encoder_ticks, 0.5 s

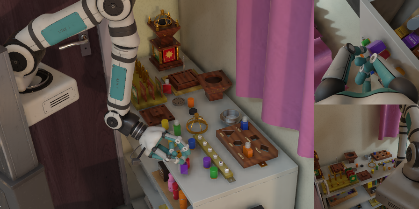R joints 53 56 136 15 -72 -104, 300 -415 66, 31 -81 -50, 83 49 -27, 14, tips 0 -13 145, -21 7 88, -10 -13 112, -8 13 147, -39 -13 146. Torso joints 766. Base. Camera -594 -1286 1115, 57 61 -55, 69 -72 -8
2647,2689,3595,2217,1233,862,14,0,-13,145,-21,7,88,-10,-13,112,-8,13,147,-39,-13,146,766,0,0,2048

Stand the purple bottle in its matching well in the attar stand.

2617,2616,3598,2275,1295,843,0,0,-8,143,-20,7,93,-12,-16,105,-5,5,143,-39,-13,146,766,0,0,2048
